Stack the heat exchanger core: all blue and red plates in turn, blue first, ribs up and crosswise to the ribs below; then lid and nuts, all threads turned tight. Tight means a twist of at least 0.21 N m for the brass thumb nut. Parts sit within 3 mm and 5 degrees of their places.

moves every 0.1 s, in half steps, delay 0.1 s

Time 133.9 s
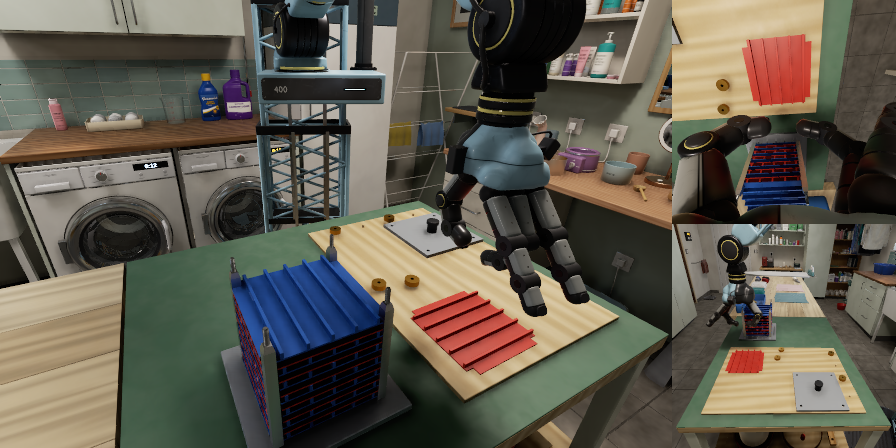C526 R551565355500600499539499408030t500472658i530624657m500525660r470624657e517423439

R528600509
R515582504
R503560502
R499540502498500499500
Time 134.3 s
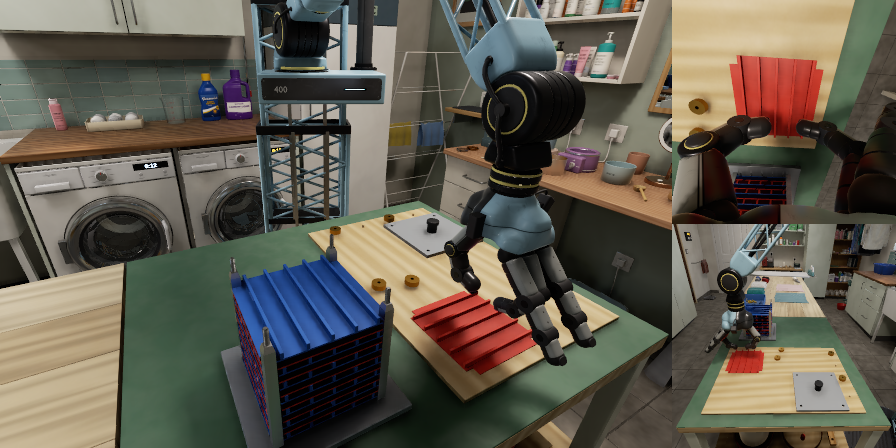C526 R559586357500600499547499412030t500472658i530624657m500525660r470624657e523437434

R498518499
R500506500
R500500500
hold
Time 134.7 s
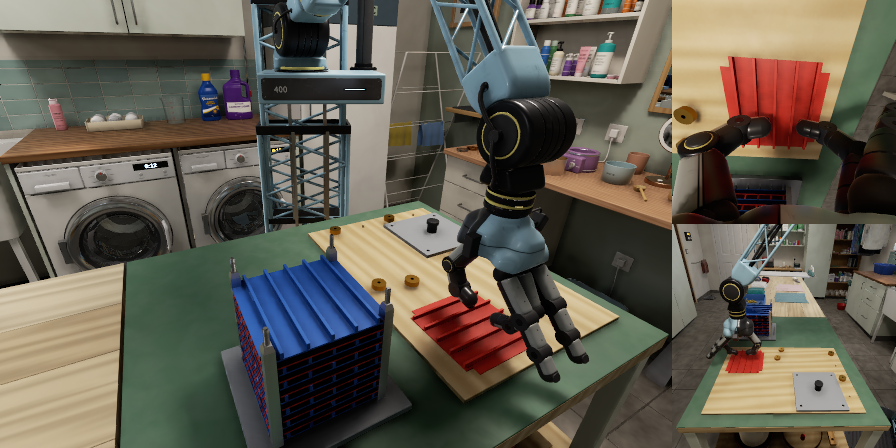C526 R559592358501600498547498412030t500472658i530624657m500525660r470624657e524440432

hold
hold
R500516500
R498532499
R498538499
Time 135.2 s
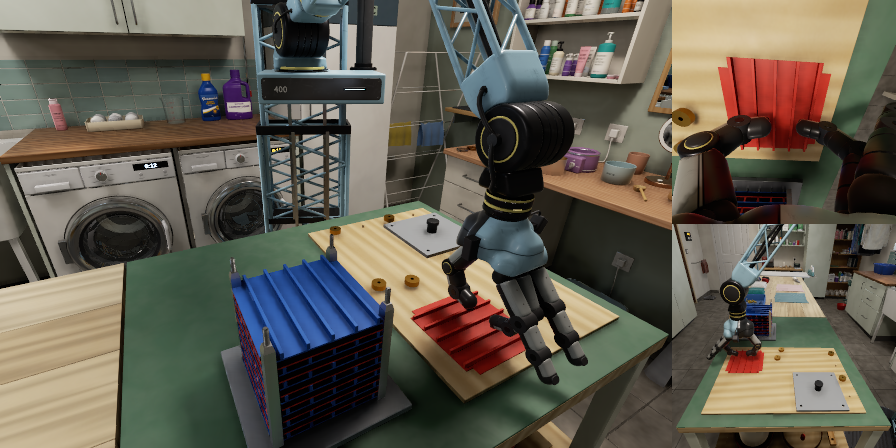C526 R559594358501600498547498412030t500472658i530624657m500525660r470624657e524441432

R499530502500502500500
R498516503
R500504500
hold
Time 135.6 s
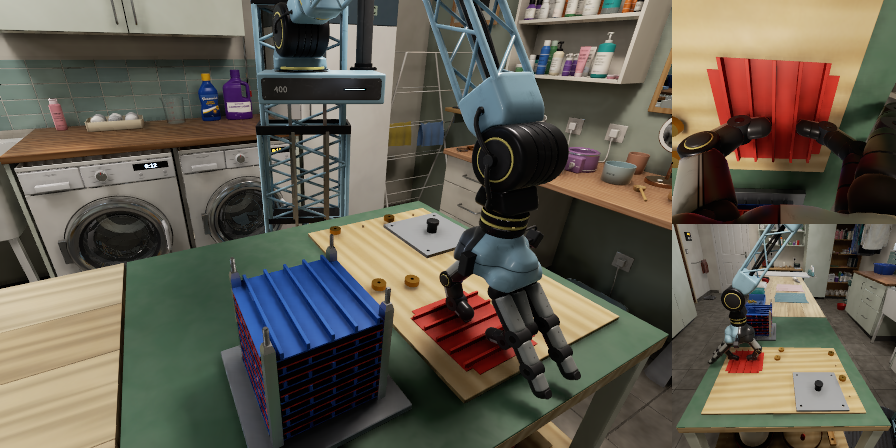C526 R558599357500600499546499411030t500472658i530624657m500525660r470624657e525446430

hold
Rt500503500m500496500
Rt500505500m500495500
Rm500495500
Rt500504500m500500499
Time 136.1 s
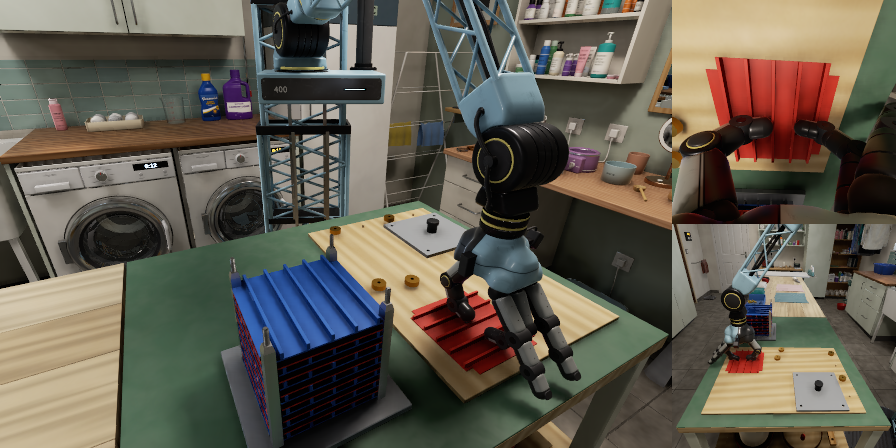C526 R559599357500600499546499411025t500475658i530624657m500523661r470624657e525446430

R500500500t500500499m500497498
Rt500501498i500497503m500494497r500496503
Rt500503498i500492506m500491497r500493506
Ri500491508m500492497r500493506
Rt500505498i500492506r500492506
R500496500i500492506r500492506
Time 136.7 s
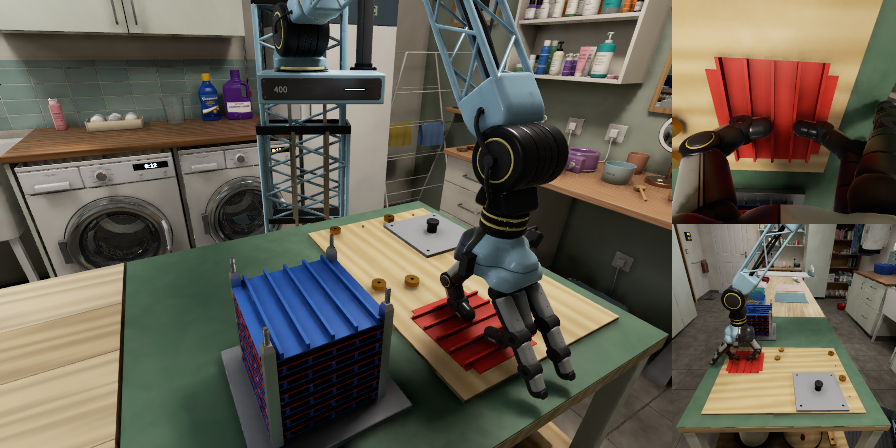C526 R559599357501600498546498411024t500474658i530618663m500522660r470619662e525446430

R500494500i500492505r500492506
R500490500i500492505r500492505
R499482502i500492505r500492505
R499474502i500492505
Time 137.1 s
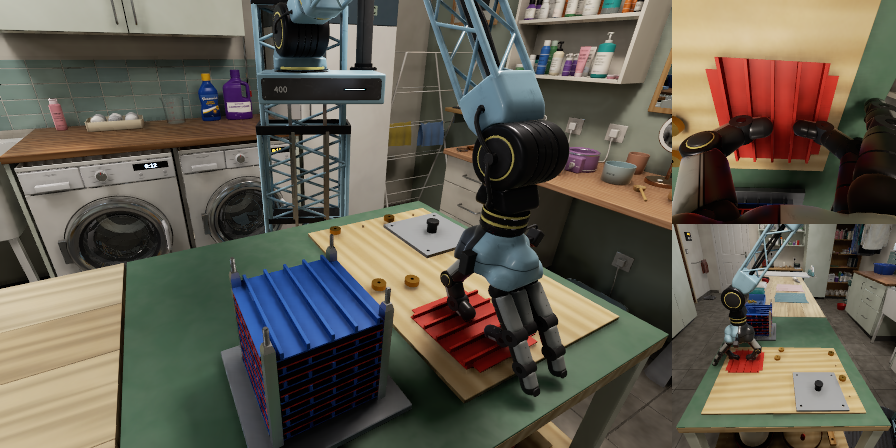C526 R559598357501600498546498411024t500474658i530608670m500522660r470609669e525445431

R500462500i500493504r500494503
R498446499
R495414496r500496502
R488388496i500498501r500496502
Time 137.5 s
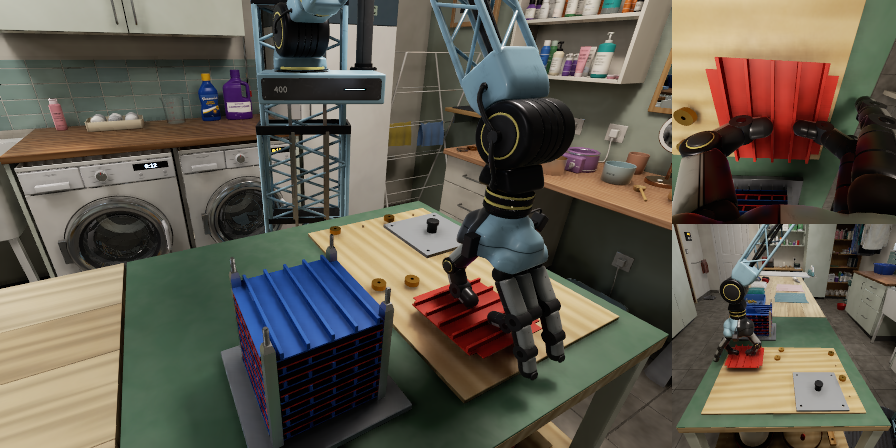C526 R559590357501600498546498411024t500474658i530600674m500522660r470601674e523439433

R473374490
R456376482
R432390474i500499500m500493498r500497501
R412406467504500501500
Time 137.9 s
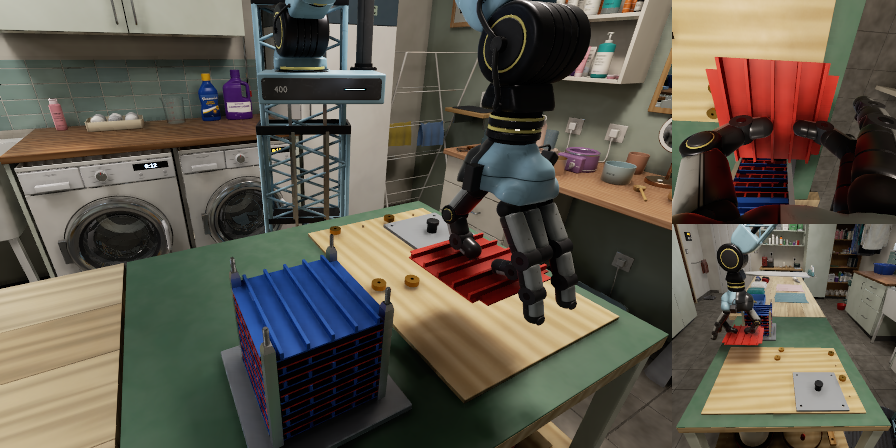C526 R553565355501600498546498411024t500474658i530598675m500522660r470598675e517422439

R394428458i500498500r500498501
R383448452i500497501
R376468452502502501500t500506497m500492497
R375482451
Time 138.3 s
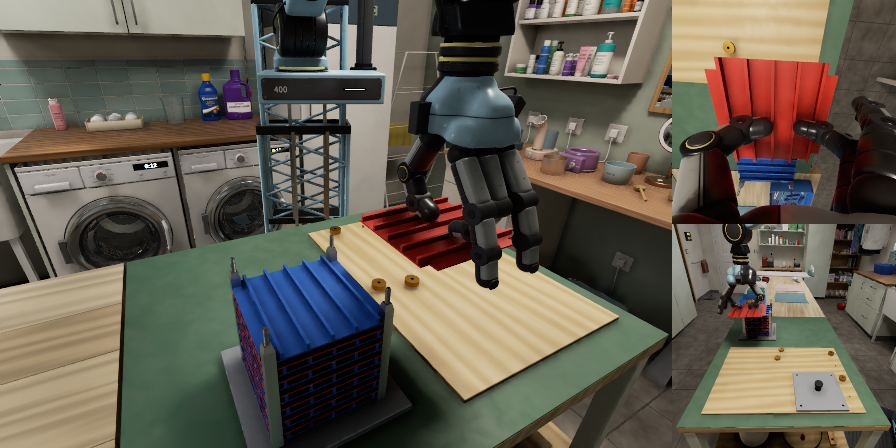C526 R531548347501600499546499411024t500474658i530596676m500522660r470595676e503415440

R375496451
R376502452
R391510458
R412516467
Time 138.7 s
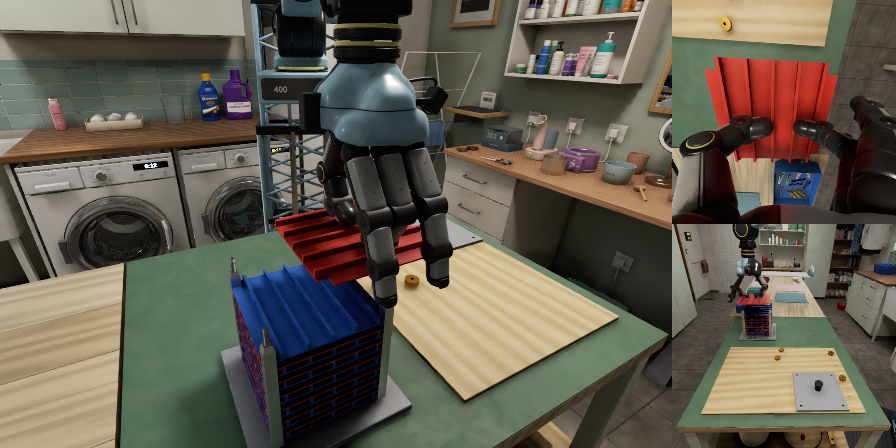C526 R504546336500600500545500411024t500474658i530595676m500522661r470595677e489418435

R446526479
R471528488
R491520498
hold
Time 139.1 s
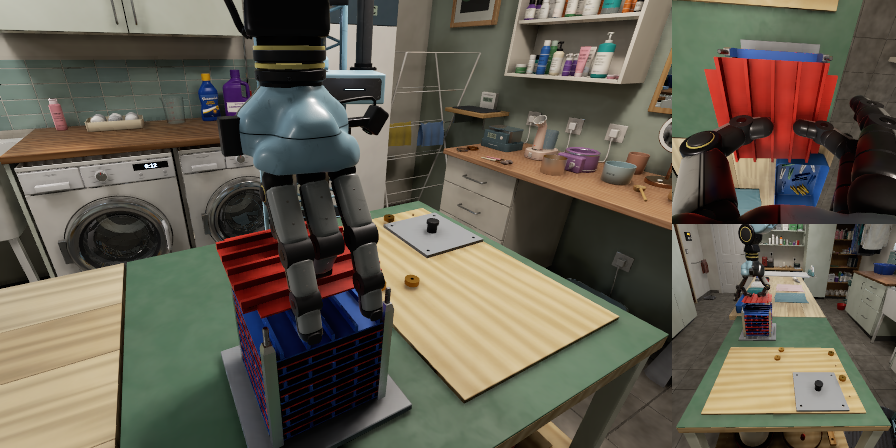C526 R491551331500600500545500411024t500474658i530595676m500522661r470595677e482424431

hold
R500498500
hold
R500500500
hold
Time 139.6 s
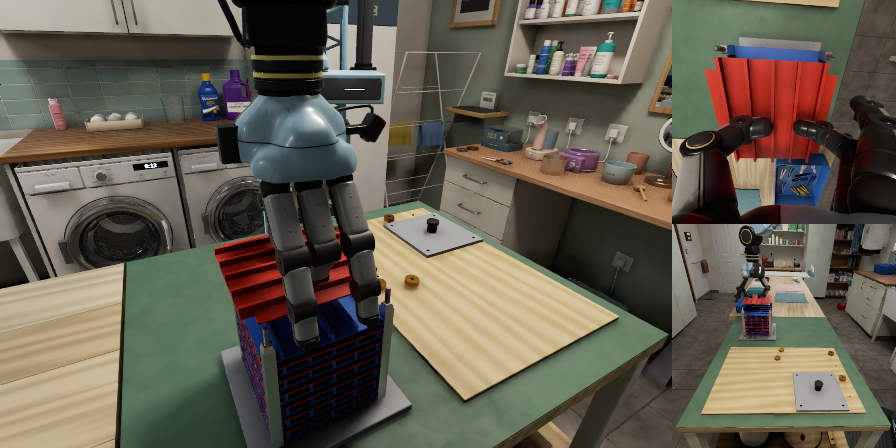C526 R490552331500600500545500411024t500474658i530595676m500522661r470595677e482424430

hold
R509506504498500499500
R517514508497500498500e512496504
R517520508494500498500
R512524504
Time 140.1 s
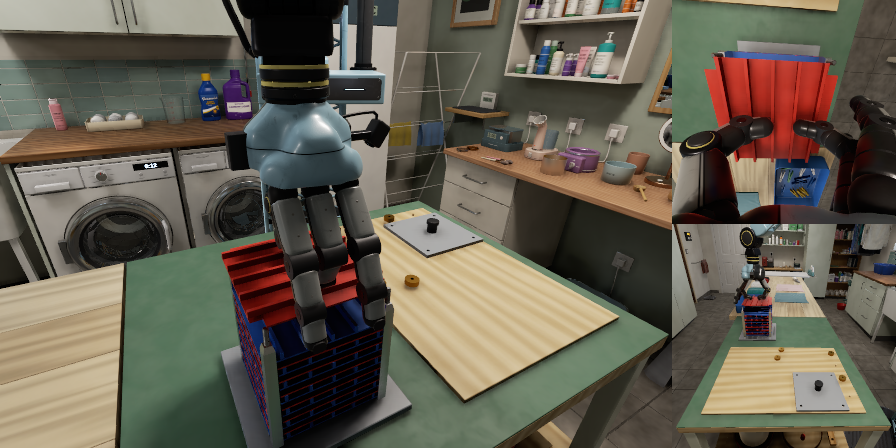C526 R492554332501600498545498411024t500474658i530595676m500522661r470595677e483423431

R503528502
R500530500
R500528500
R500524503
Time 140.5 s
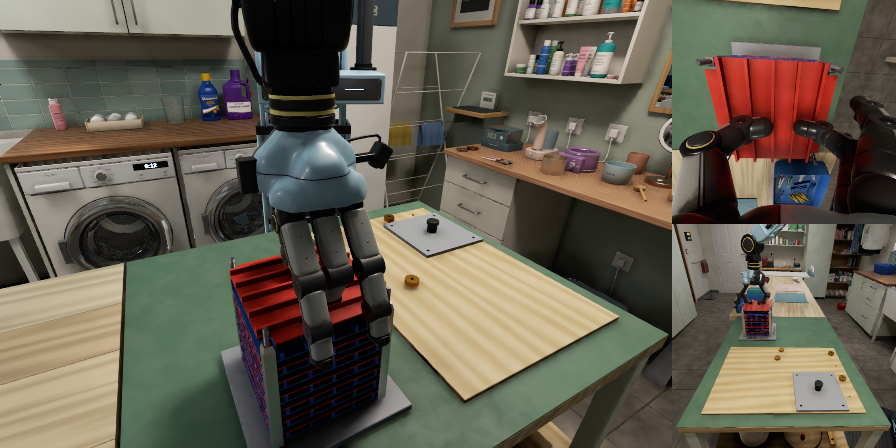C526 R494561332501600497545497411024t500474658i530595676m500522661r470595677e484425430

R499516502
hold
R500500500
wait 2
Rt500503499m500496499
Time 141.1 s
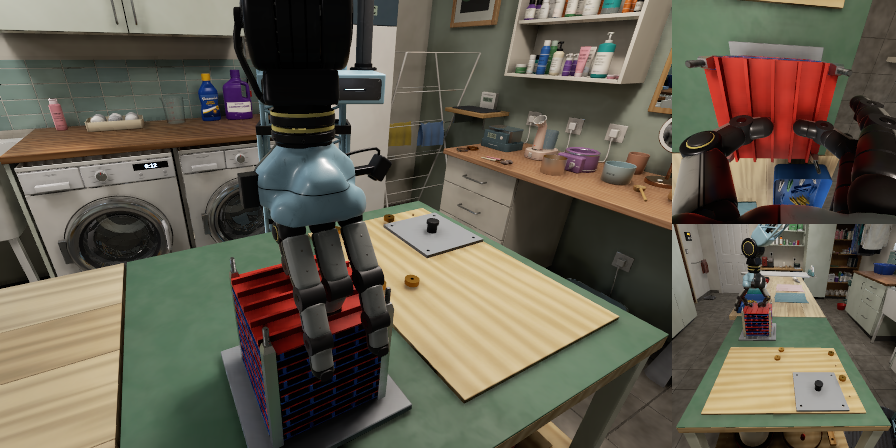C526 R493563333501600497545496411024t500474658i530595676m500522661r470595677e484427429

R500498500t500500499m500499500
Rt500499500m500501500
R500492500
R500476500t500498500m500502500
R505456506t500496500i500514492m500505500r500515492
R520442533t500493500i500520489m500508499r500522487
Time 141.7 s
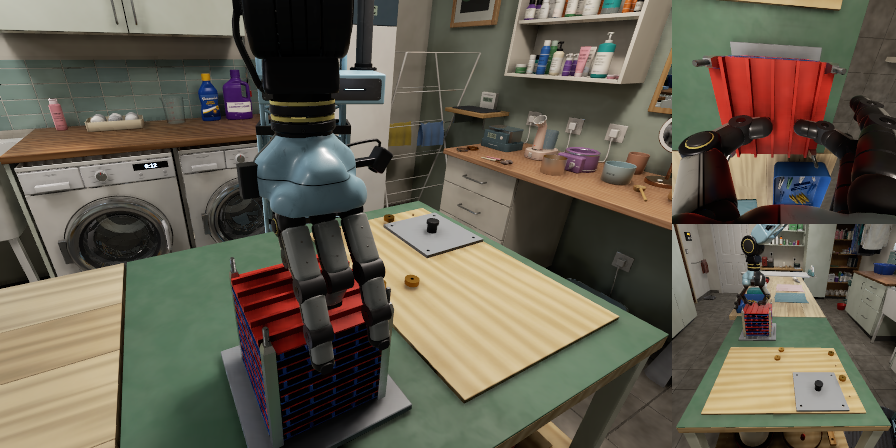C526 R494561332501600497545496411026t500474658i530594676m500523661r470595677e484426429

R539436564i500520488r500521486
R554448591i500517488r500514490
R563468605500500500500i500511491r500510492
R565488609i500507494
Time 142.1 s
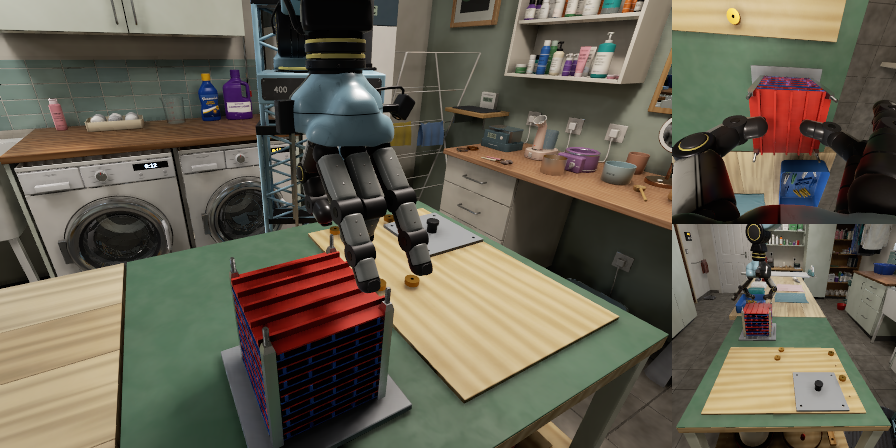C526 R501549345501600496545496411039t500468658i530617663m500530660r470618662e488411440

R567494611501500498500i500504497
R569498612r500503497
R567498611t500501500
R567500611500500500500r500504496
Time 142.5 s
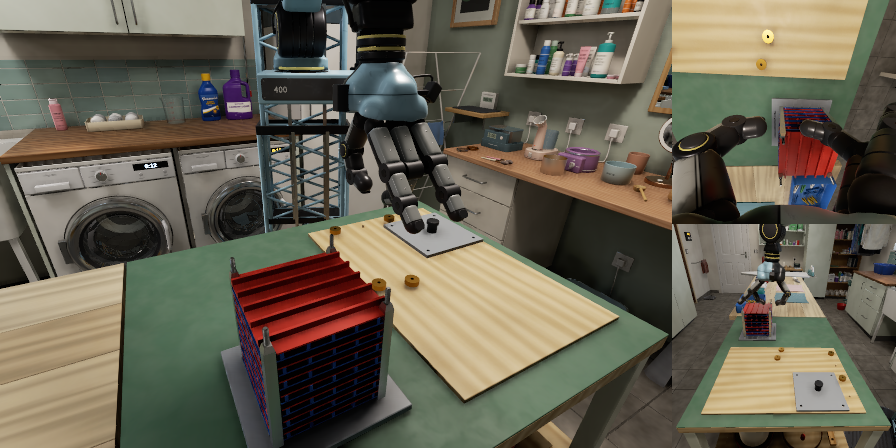C526 R516547369502600495545494411041t500467658i530625657m500530660r470622660e495398453

R567500611
R567502613r500504496
R567504611r500503497
R567510611
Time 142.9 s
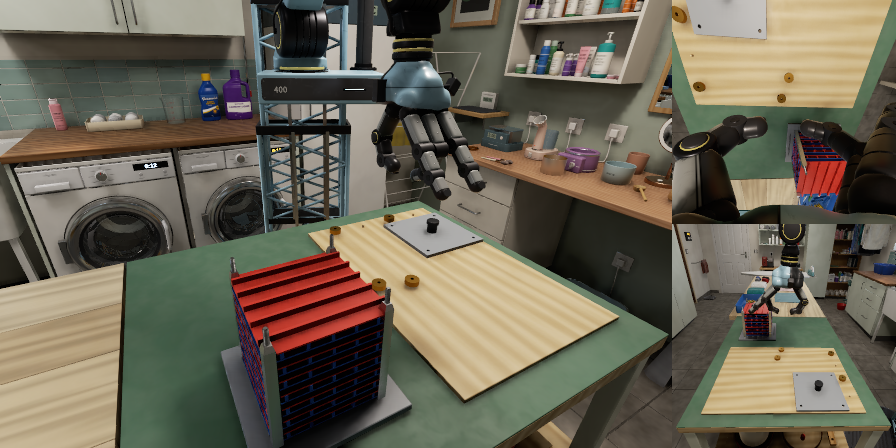C526 R531547393502600494545494411040t500467658i530625657m500530660r470622660e503389466

R565516609500500500500
R564526608
R563536605r500503497
R561552599501500498500
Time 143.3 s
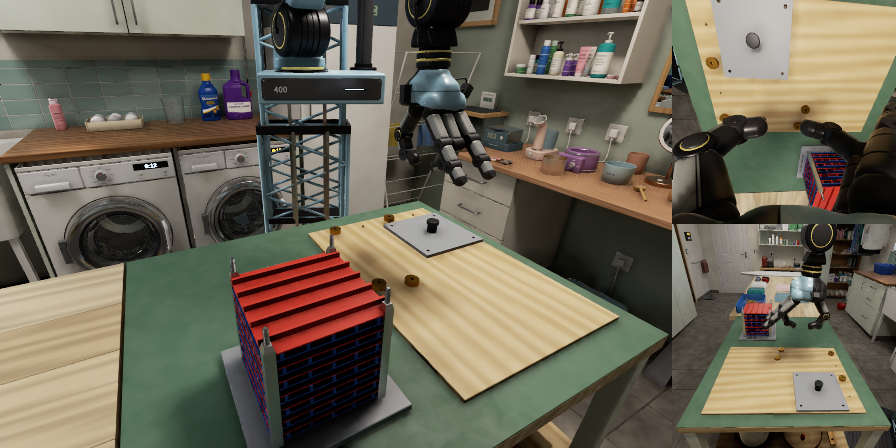C526 R545551417502600494545493411040t500467658i530625657m500530660r470621660e512385476

R556568592
R547586578r500503497
R536596562
R523594540r500503497
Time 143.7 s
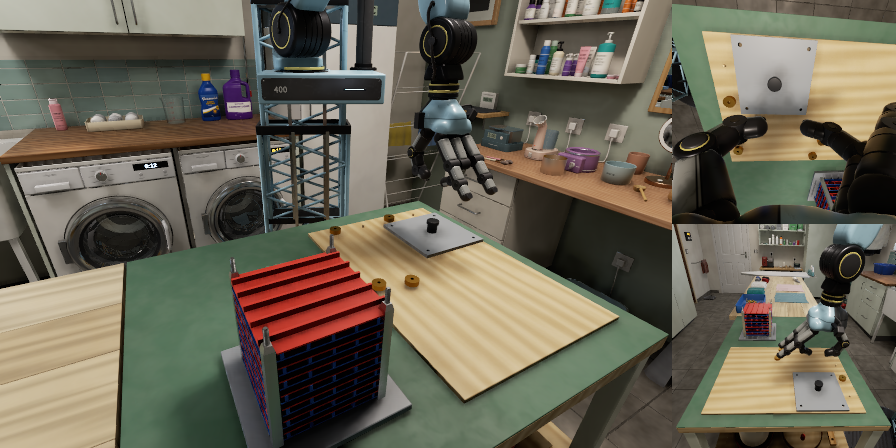C526 R558568438503600494545493411040t500467658i530625657m500530660r470619662e527391478

R512584521r500503497
R504562508r500503497
R500540503498500499500r500507494
R499520502
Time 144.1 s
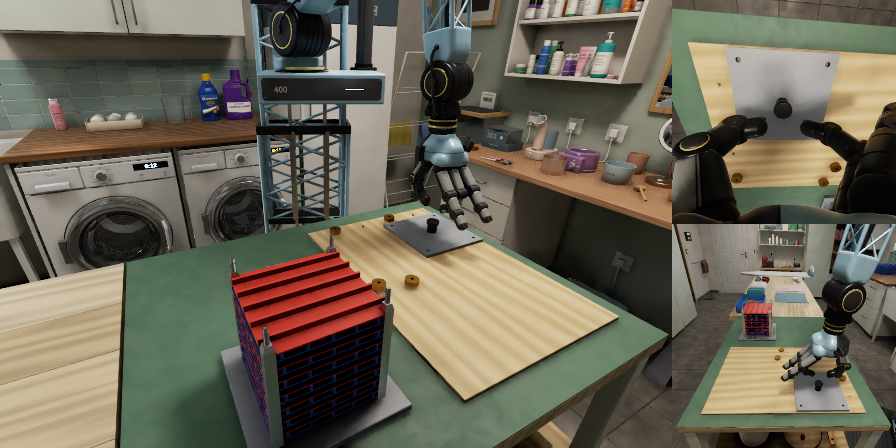C526 R561585442503600494545494411040t500467658i530625657m500530660r470617663e539403471

Rr500508493
R500500500r500503497
hold
hold
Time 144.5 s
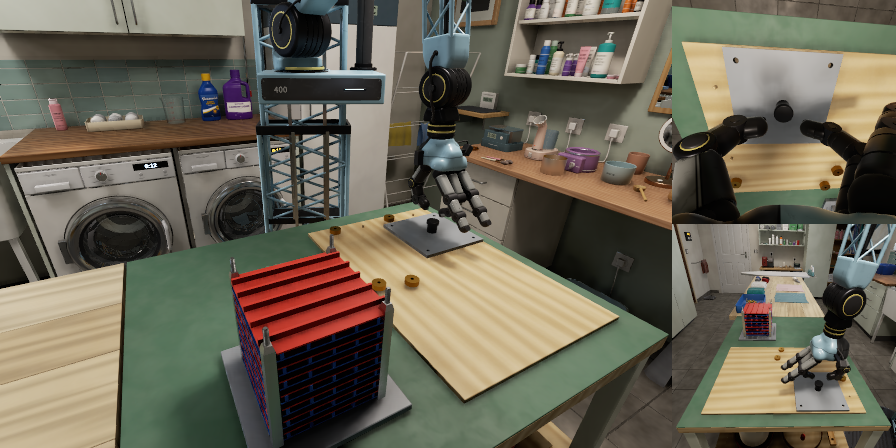C526 R561586443503600494545493411040t500467658i530625657m500530660r470625657e541405470

R501516498
R501532498
R501542498500498500500
R501542498
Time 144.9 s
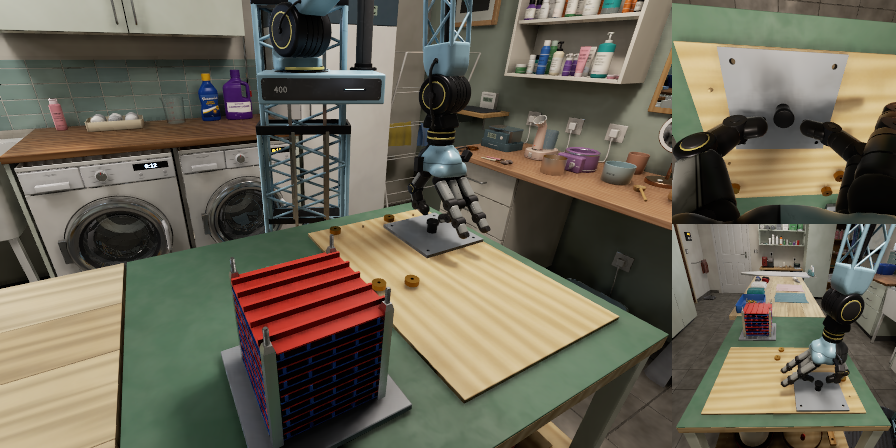C526 R561591442503600494545493411040t500467658i530625657m500530660r470625657e543408468

R499538502
R499532502
R500518500
hold
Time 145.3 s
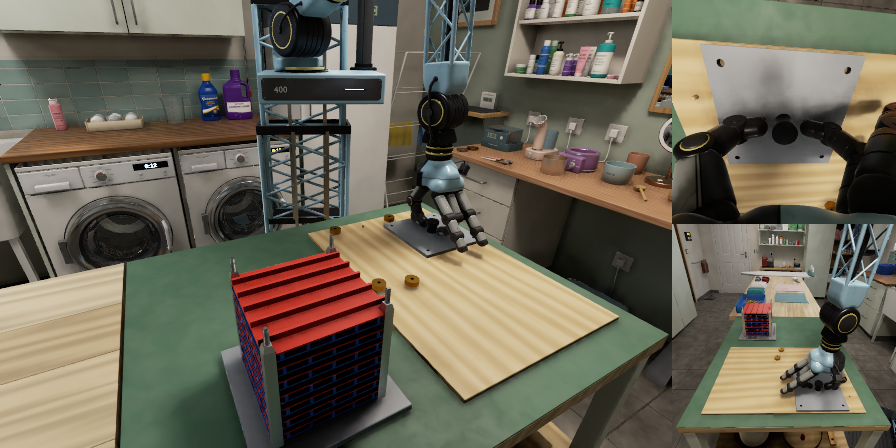C526 R561599442503600494546493411039t500468657i530625657m500530660r470625657e546416464

R500502500t500499501
hold
Rt500501501m500499500
Rt500504501m500495500
hold
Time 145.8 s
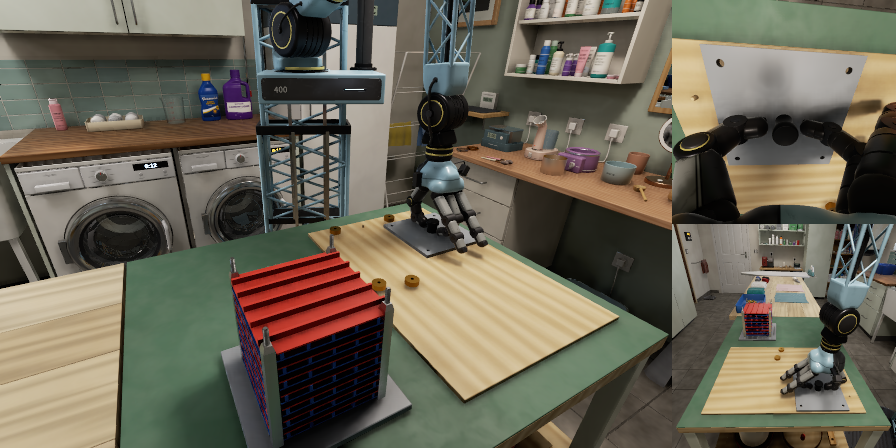C526 R561599442503600494545493411039t500468657i530625657m500530660r470625657e546416463

Rt500504501m500495500
Rt500503501m500495500
Rm500495501
Rt500503500m500495500
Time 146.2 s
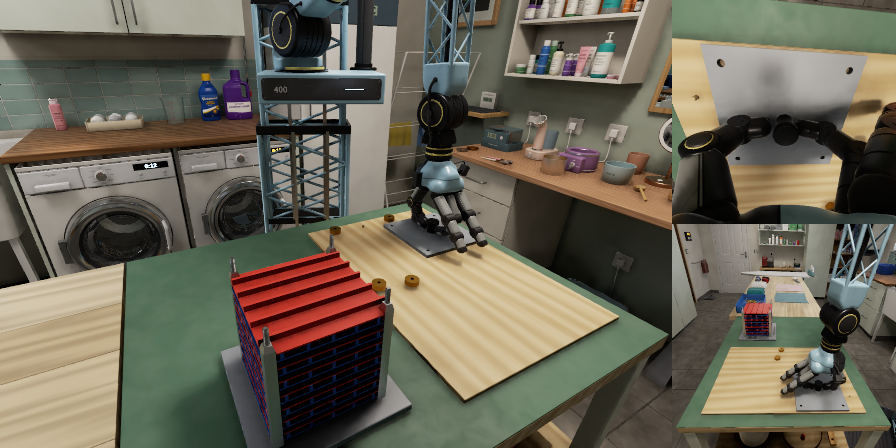C526 R561599442503600494545493411028t500472657i530625657m500524660r470625657e546416463

Rt500503500m500501500
Rt500503501m500501500
Rt500503501
Rt500504501
hold
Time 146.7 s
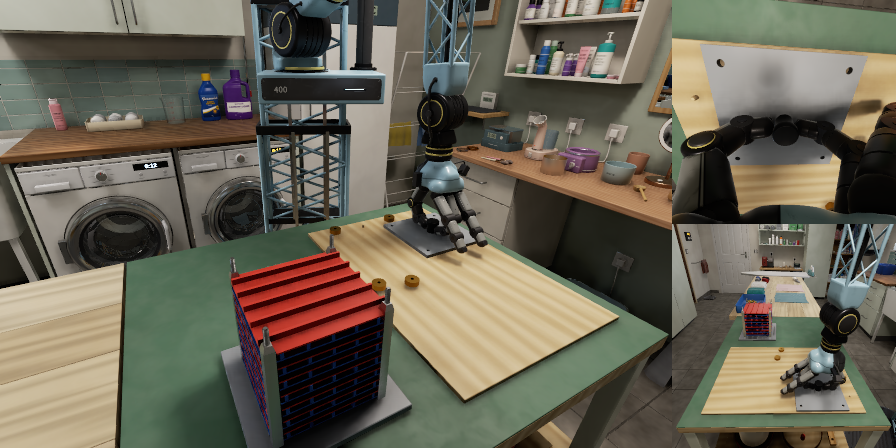C526 R561599442503600494545493411024t500476657i530625657m500523660r470625657e546416463

Rt500503501
Rt500501499i500499501m500495498r500498502
Rt500503497i500495504m500490495r500493506
Rt500506496i500491507m500486493r500493506
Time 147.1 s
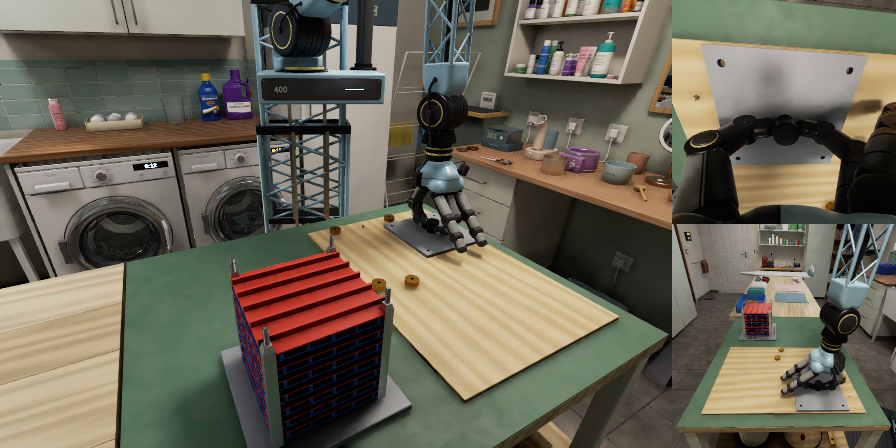C526 R561599443503600494545493411021t500478658i530625657m500523660r470625657e546416463

R500496500i500492506r500492506
R500476500i500492506m500488495r500492506
R498450499t500507498i500492505m500488495r500492506
R496416495t500507497i500492505r500492505
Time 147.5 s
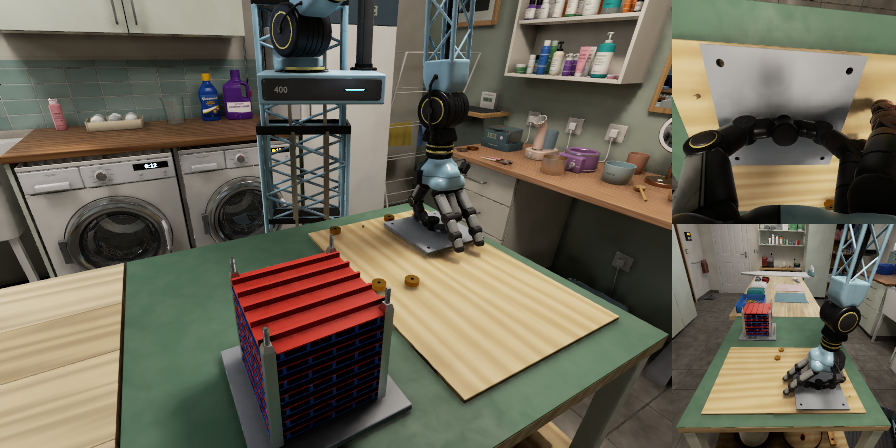C526 R561596442503600494545493411019t500478657i530614666m500520659r470614666e546415464

R491390488t500508497i500492505m500487494r500492505
R484380478i500492505r500492505
R475384466i500492505r500492505
R466392452i500491504r500492504
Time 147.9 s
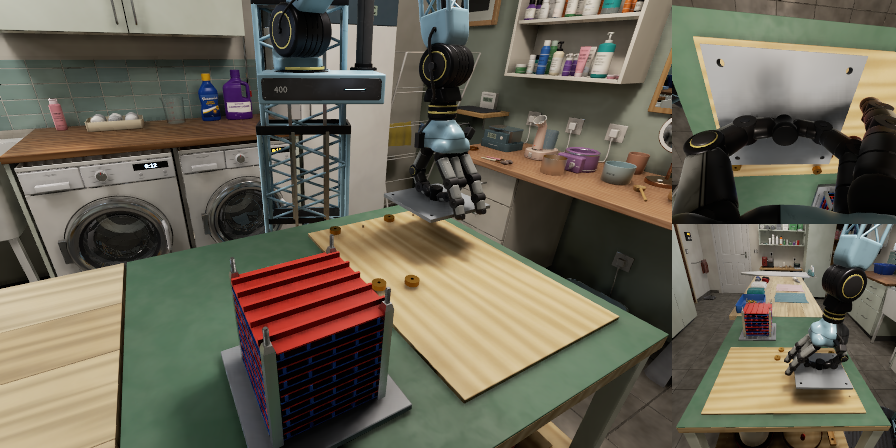C526 R559573439504600493545492411018t500479657i530604672m500520660r470604672e534398474

R459402439
R450416427i500495502
R444430415r500497501
R440444407
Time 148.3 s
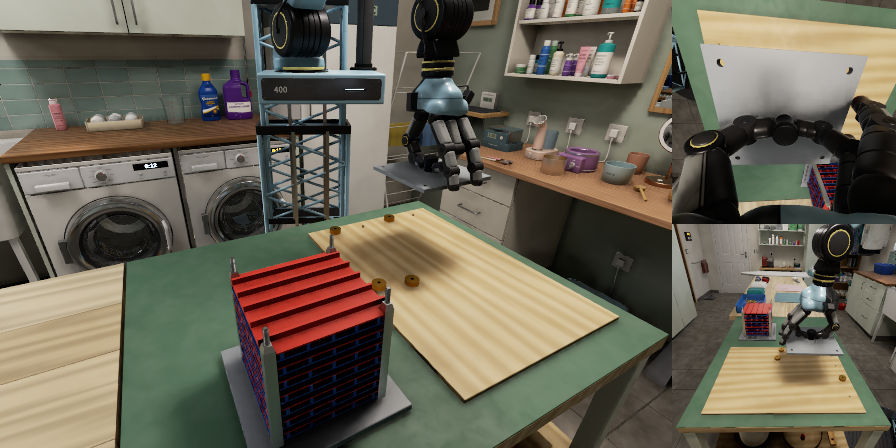C526 R549553425503600493546492411018t500479657i530596675m500520660r470597675e517385479

R435456403
R433470402
R432480401
R431486398500500500500
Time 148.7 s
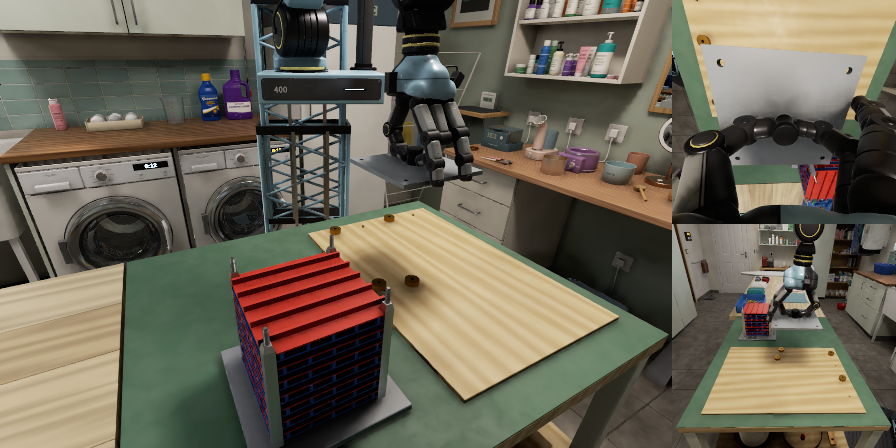C526 R535545404503600494546493411018t500479657i530595676m500520660r470595676e505384474

R430492397
R429496399
R430498400
R431498398
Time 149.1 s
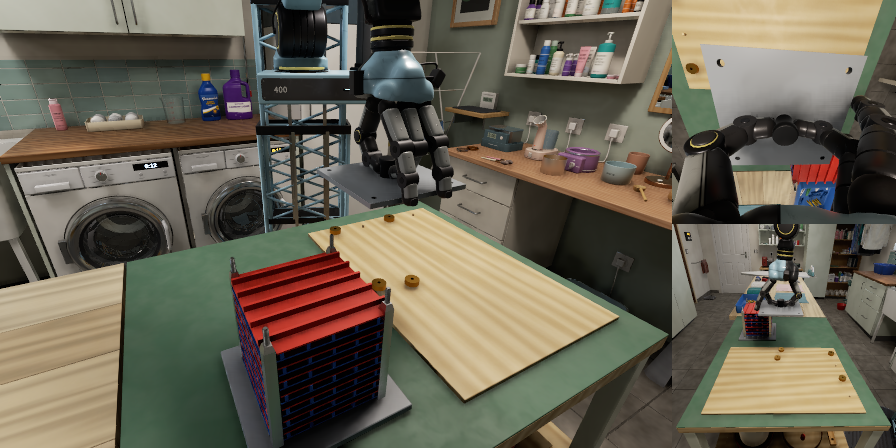C526 R520544382503600494546494411018t500479657i530595676m500520660r470595676e496390463

R430498400
R430498400
R430498400
R431500398e473550447
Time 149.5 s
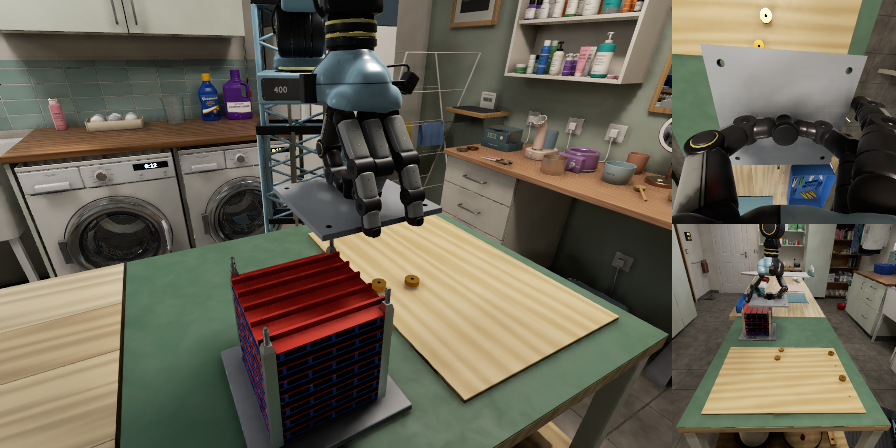C526 R506544363503600495546494411018t500479657i530595676m500520660r470595676e488398452

R433502399e474554448
R440506410
R445510423
R461512446
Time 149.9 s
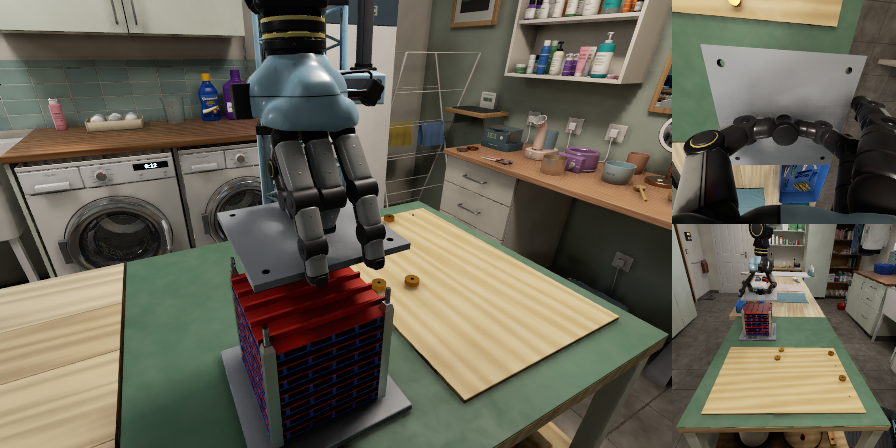C526 R491545339503600495546494411018t500479657i530595676m500520660r470595676e482410440

R477514468
R492510487
R498504499
hold
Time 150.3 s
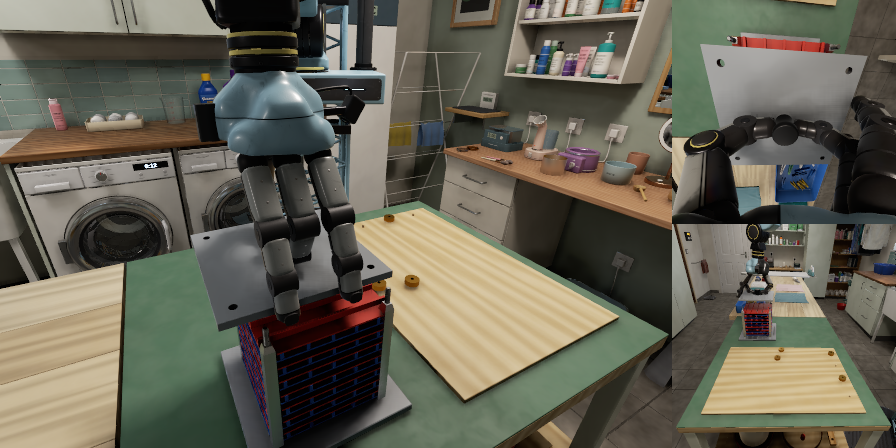C526 R486548333503600494546494411018t500479657i530595676m500520660r470595676e479417435

R499498502
hold
hold
hold
R511502506
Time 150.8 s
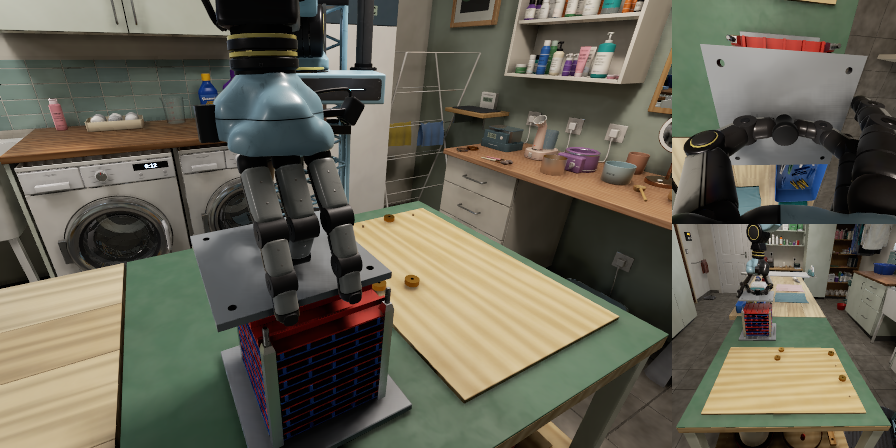C526 R486548333503600494546493411018t500479657i530595676m500520660r470595676e479417435

R520510510
R525514514
R523514512502500501500
R516516509
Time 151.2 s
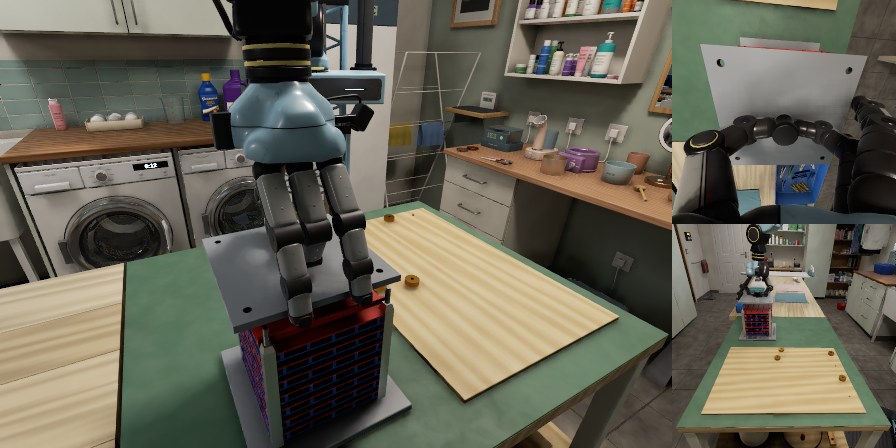C526 R489550334503600494545493411018t500479657i530595676m500520660r470595676e480417435

R509518504
R503512502
hold
hold
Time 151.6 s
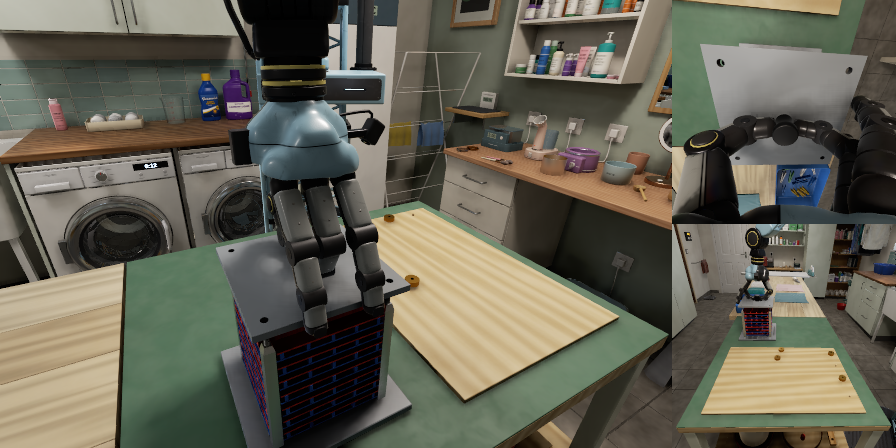C526 R492554336502600495545494411018t500479657i530595676m500520660r470595676e482419434

hold
R500500500
R500504500
R499506502
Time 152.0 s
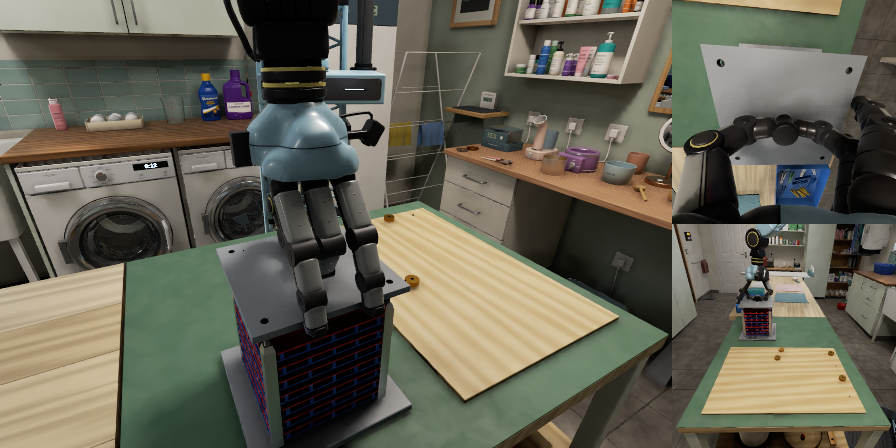C526 R492555336502600495545494411018t500479657i530595676m500520660r470595676e482419434

R499506502
R500506500
R500508500
R500508500
